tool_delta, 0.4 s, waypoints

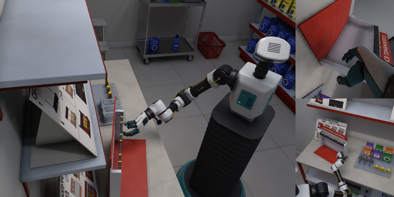R -15 1129 1055, -91 42 6, -6 0 -100, 51, tips 15 13 124, 24 79 126, 7 79 125, -10 41 64, -21 39 59. Base. Camera 1226, 6 65 76, 100 -10 0

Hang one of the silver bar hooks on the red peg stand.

R502493467500500500499t500501500i499501500m500500500r500500501l500500501 B500500500
